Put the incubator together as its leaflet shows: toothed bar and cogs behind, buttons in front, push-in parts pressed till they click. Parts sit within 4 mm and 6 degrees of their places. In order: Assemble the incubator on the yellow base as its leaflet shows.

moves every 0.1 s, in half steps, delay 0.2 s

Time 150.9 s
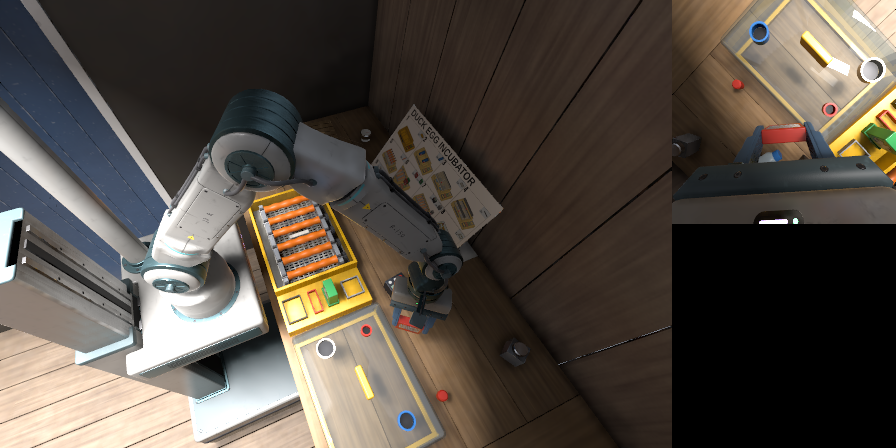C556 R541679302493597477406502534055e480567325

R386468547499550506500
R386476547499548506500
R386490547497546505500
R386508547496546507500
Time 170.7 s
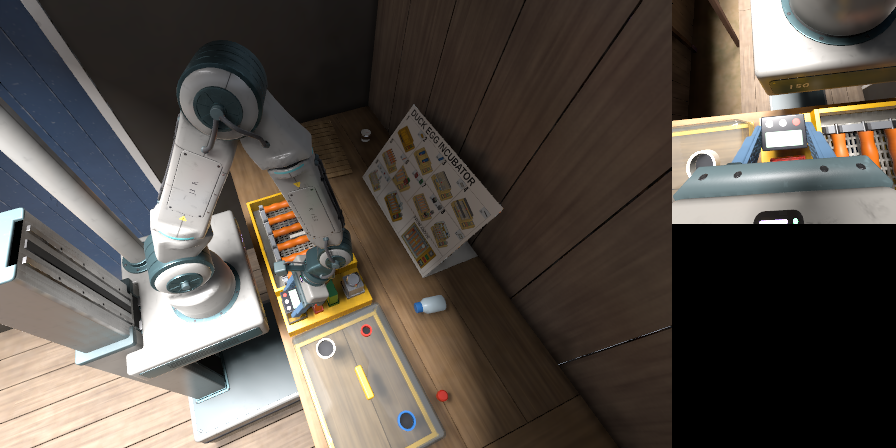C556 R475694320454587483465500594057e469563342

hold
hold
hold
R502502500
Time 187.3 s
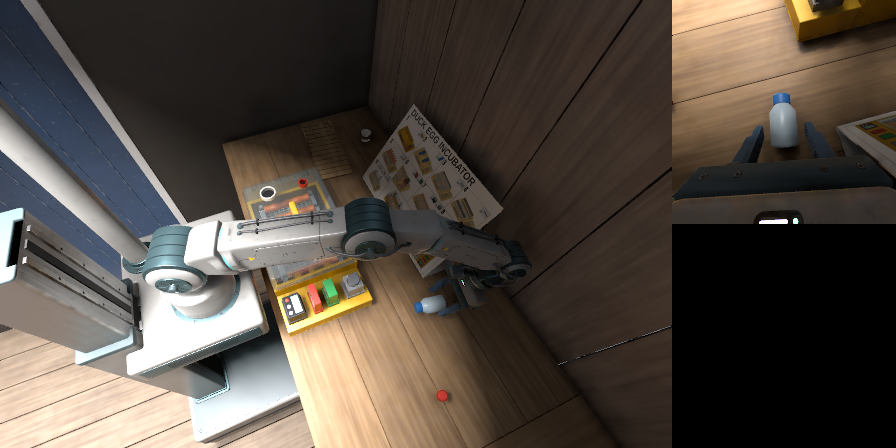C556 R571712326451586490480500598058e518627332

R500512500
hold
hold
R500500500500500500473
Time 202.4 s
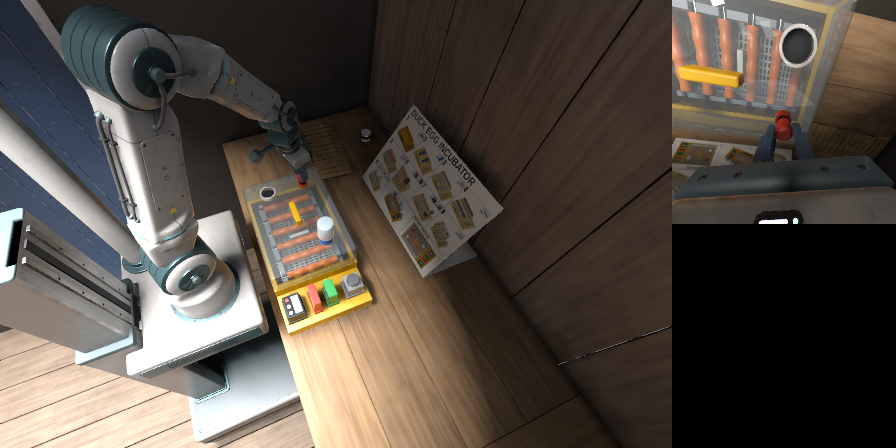C556 R480673405514598511441500581022e441553345

R500512500
R500512500
R500508500
hold
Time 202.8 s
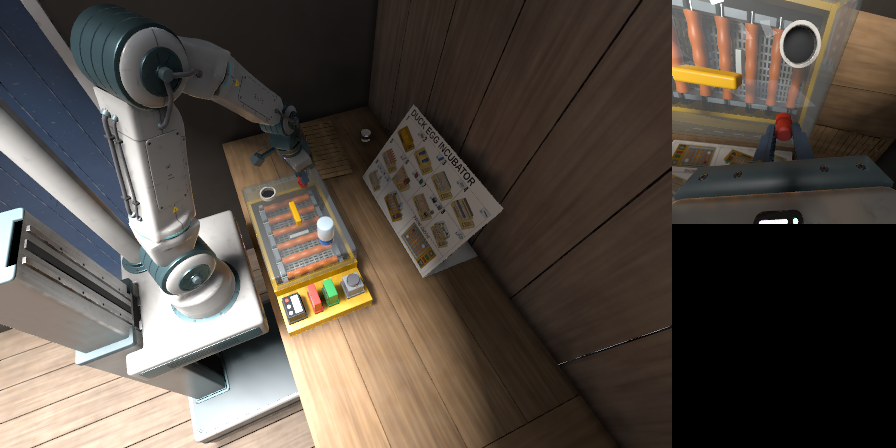C556 R480676405514598511441500581022e442554346

hold
hold
R500508500
R500514500
R500518500
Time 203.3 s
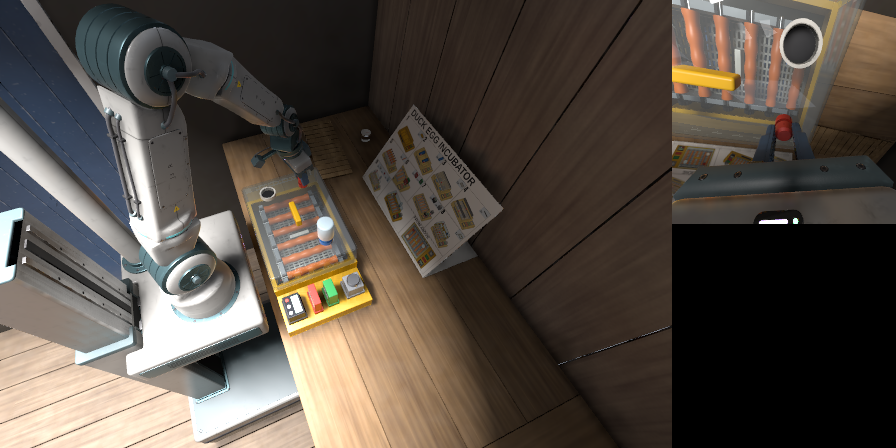C556 R480677405514598511441500581022e443554347

R500524500
hold
hold
hold
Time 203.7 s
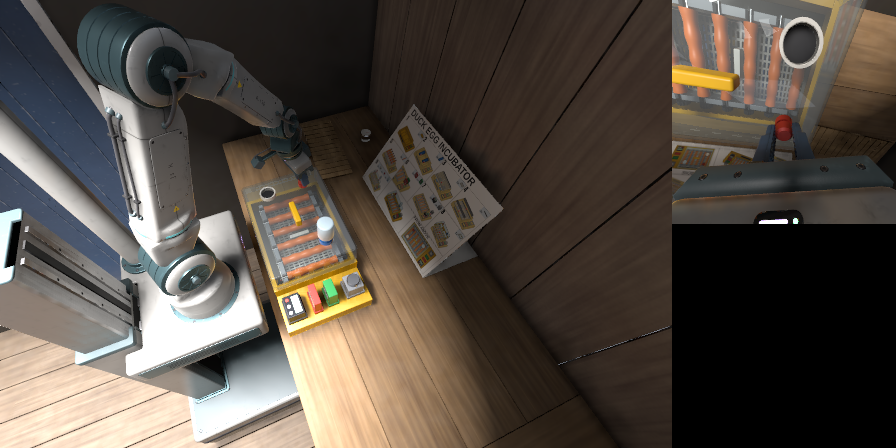C556 R480677405515598511441500581023e443554348

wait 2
R500512500
R500502500500498500500
hold
R500500500500500500512
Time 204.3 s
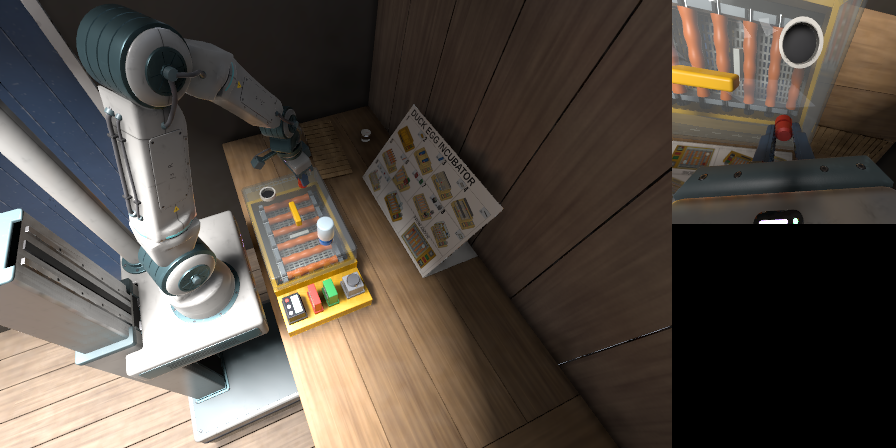C556 R480677405515598511441500581022e443554348

hold
hold
hold
hold
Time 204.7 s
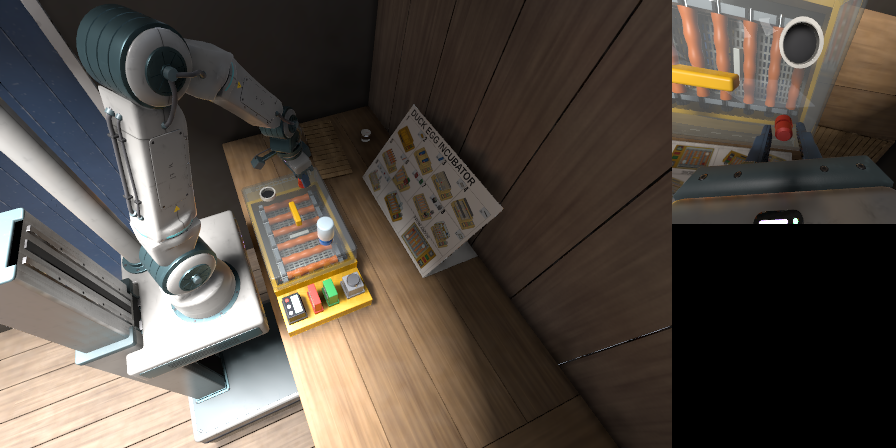C556 R480677405515598511441500581034e443554347

hold
R500482500
R502464502
R512454521500498498500
R527458547503496497500
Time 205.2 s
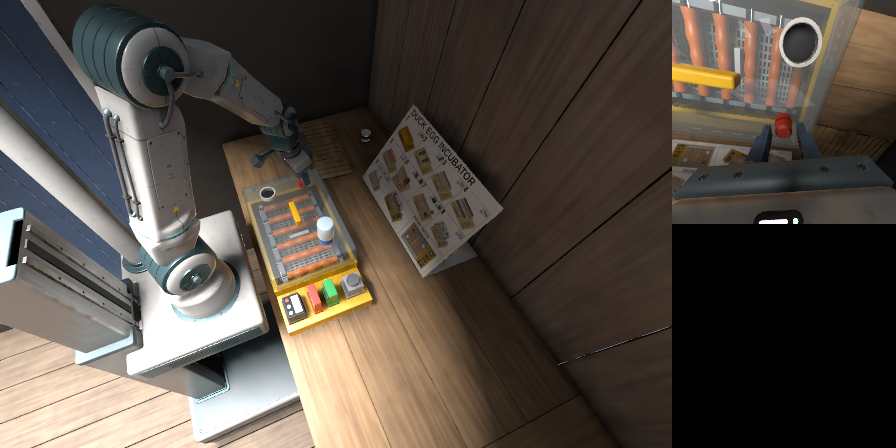C556 R480675405515598511441500581034e442554346

R543488575505494497500
R556520594505494495525
R562536603508492493500
R560538605509492494500
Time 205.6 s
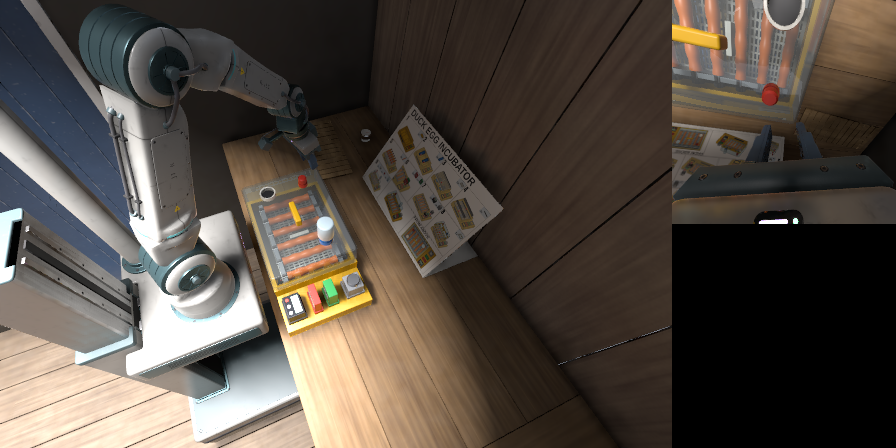C556 R487669416517598514438499579034e443554348

R560538603510492492500
R560538603510490490500
R562538605510490490500
R560538603510490490500
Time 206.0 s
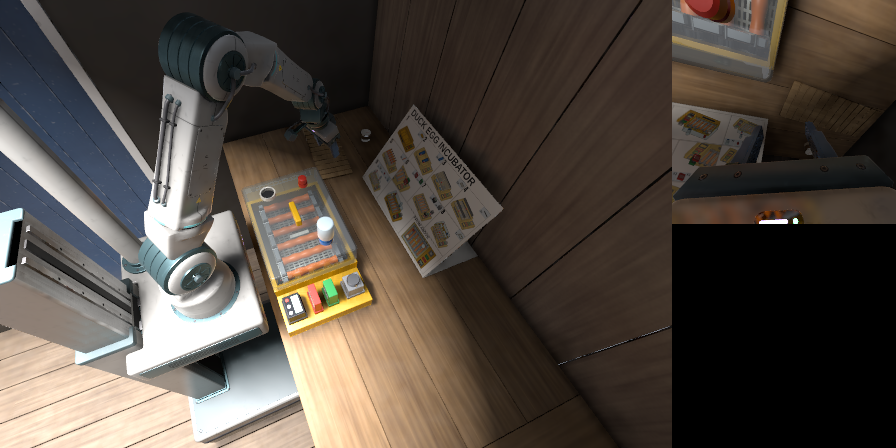C556 R501678439521596520434498575059e456564364

R562538603510490490500
R562538605510490490500
R562538605510490490500
R560538603510490490500
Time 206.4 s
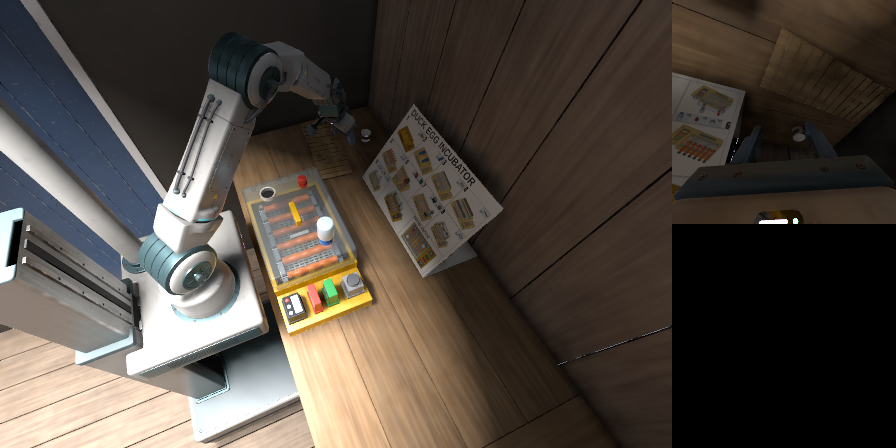C556 R514686461525593528428498569059e466578379

R560538603510492490500
R558540600508494491500
R551546586506494493500
R541550568506494493500
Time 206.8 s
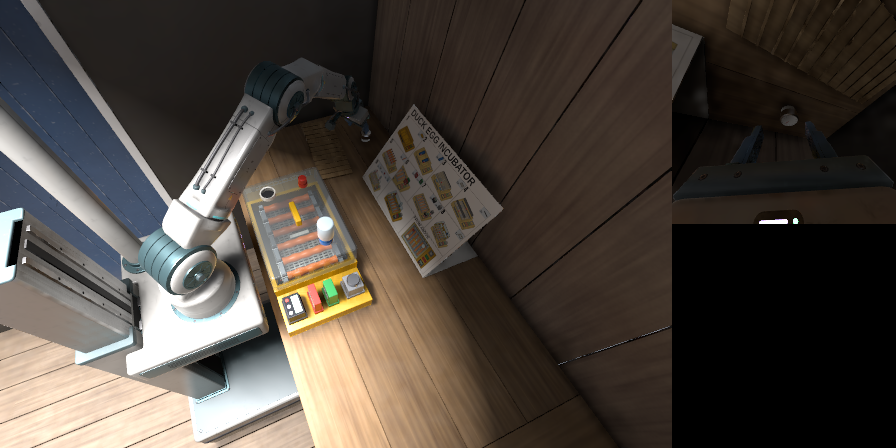C556 R527694483529589535424499564059e474597392

R523544538
R507534516
R502516502502500498500
hold
